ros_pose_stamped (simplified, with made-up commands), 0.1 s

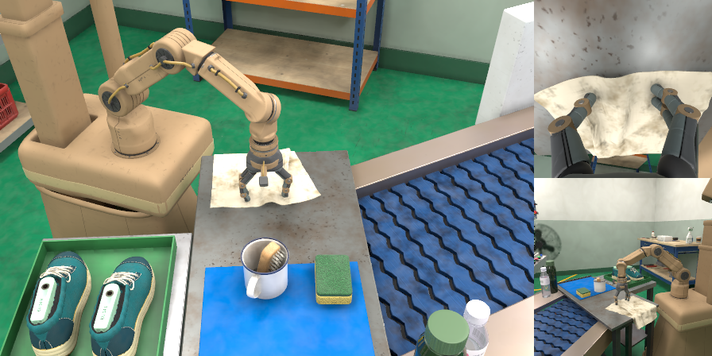R 428 -53 735, -1 0 -100, -92 -40 1, 71, tips 0 -42 122, 10 41 122, -10 44 123. Camera 806 -909 1586, -30 69 -65, 93 37 -3
pose: {position: {x: 0.4285, y: -0.0532, z: 0.7354}, orientation: {x: 0.836, y: -0.548, z: -0.002, w: 0.003}}
gripper: {position: 0.0706}
thumb: {thumb_x: 0.0000, thumb_y: -0.0424, thumb_z: 0.1221}
index: {index_x: 0.0097, index_y: 0.0412, index_z: 0.1225}
middle: {middle_x: -0.0097, middle_y: 0.0441, middle_z: 0.1228}

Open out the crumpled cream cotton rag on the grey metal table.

pose: {position: {x: 0.4458, y: -0.0911, z: 0.7288}, orientation: {x: 0.837, y: -0.548, z: 0.003, w: 0.004}}
gripper: {position: 0.0674}
thumb: {thumb_x: 0.0000, thumb_y: -0.0410, thumb_z: 0.1227}
index: {index_x: 0.0097, index_y: 0.0403, index_z: 0.1233}
middle: {middle_x: -0.0097, middle_y: 0.0418, middle_z: 0.1238}
